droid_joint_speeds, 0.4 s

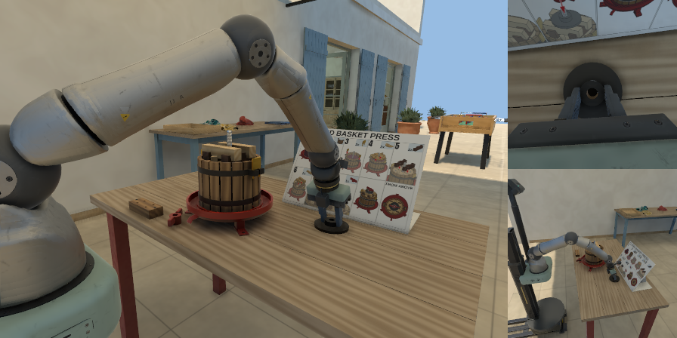R joints 26 57 21 79 -25 28 3, 719 -144 24, 34 0 -94, 0 -100 0, 37. Torso joints 463. Base. Camera -27 -483 361, 74 63 -23, 65 -76 1

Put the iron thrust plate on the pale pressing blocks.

[0.02, -0.07, 0.02, 0.02, 0.02, 0.05, -0.02, 0.75, 0.000, 0.000, 0.000, 0.000]
